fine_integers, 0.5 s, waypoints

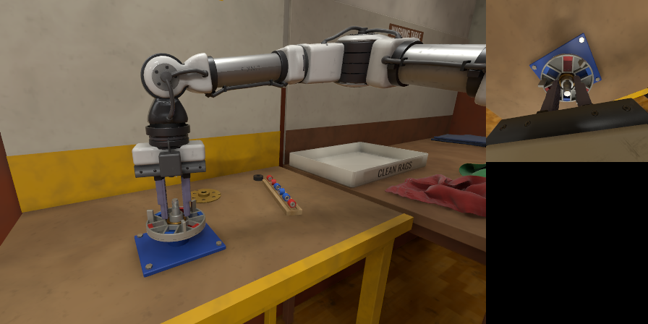R 541 442 71, 1 0 -100, 9 -100 0, 27. Base. Camera 137 385 265, 95 -16 -26, -17 -99 0
54121,44180,7050,31351,1486,84,2690,0,0,0

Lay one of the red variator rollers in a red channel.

56208,41813,11572,31350,1479,136,2690,-11,-18,-1
